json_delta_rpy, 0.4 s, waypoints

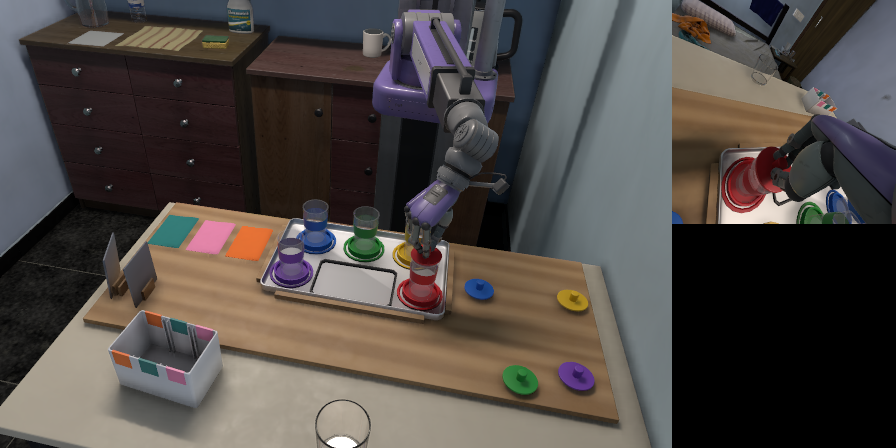R 713 136 985, 0 0 -100, 81 -58 0, 8, tips 15 36 122, 24 60 122, 6 57 123, -8 29 64, -17 31 57. Base. Camera 1564 181 1662, -77 -22 -60, -29 96 2

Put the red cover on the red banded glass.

{"arm": {"position": {"x": -0.4, "y": 0.4, "z": -6.5}, "grip": 0.00, "thumb": {"thumb_x": -0.5, "thumb_y": 12.1, "thumb_z": -4.8}, "index": {"index_x": -0.9, "index_y": -4.6, "index_z": -0.9}, "middle": {"middle_x": -0.4, "middle_y": -7.2, "middle_z": -3.4}, "ring": {"ring_x": 0.0, "ring_y": 0.0, "ring_z": -0.9}, "little": {"little_x": 1.0, "little_y": 0.0, "little_z": 1.3}}, "base": {"forward": -0.1, "left": -0.1, "turn_left": 0.0}}
